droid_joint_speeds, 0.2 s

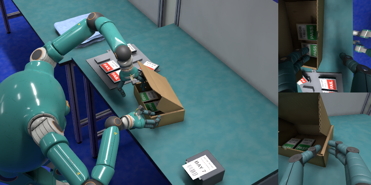R joints 60 83 -20 140 38 -55 153, 549 -180 70, 86 37 -35, 38 -92 -4, 18, tips 0 -18 146, 12 17 146, -12 17 147. L joints 146 44 -86 94 -71 88 -94, 486 -16 94, 20 2 -98, -98 -9 -20, 79, tips 0 49 146, 12 -48 146, -12 -48 146. Torso joints 369. Base. Camera 189 -1343 1327, 18 72 -67, 97 -22 2

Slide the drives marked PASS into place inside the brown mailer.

[0.02, -0.01, -0.01, 0.00, 0.00, -0.02, 0.00, 0.86, 0.000, 0.000, 0.000, 0.000, 0.000, 0.000, 0.000, 0.000, 0.000, -0.18, 0.23, 0.10, 0.18, 0.01, -0.25, -0.02, 0.37, 0.000, 0.000, 0.000, 0.000, 0.000, 0.000, 0.000, 0.000, 0.000, 0.000, 0.000, 0.000, 0.00]
